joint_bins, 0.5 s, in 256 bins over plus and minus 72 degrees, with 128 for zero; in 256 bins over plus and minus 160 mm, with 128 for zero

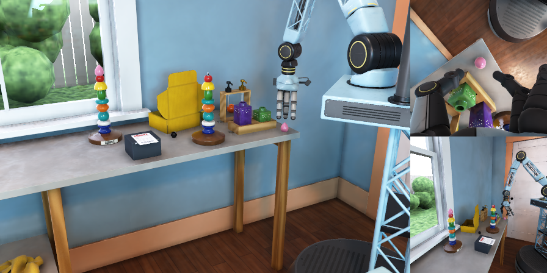R joints 45 35 11 133 -26 13 -118, 437 -264 97, 1 0 -100, -31 95 0, 64, tips 0 -45 176, 30 124 157, 0 43 178, -30 124 157. Torso joints 567. Camera -100 1554 666, 44 -83 -35, -89 -46 -1

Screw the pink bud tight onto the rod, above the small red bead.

122 135 121 128 125 120 131 87 128 134 128 128 128 128 128 123 128 128 128 128 128
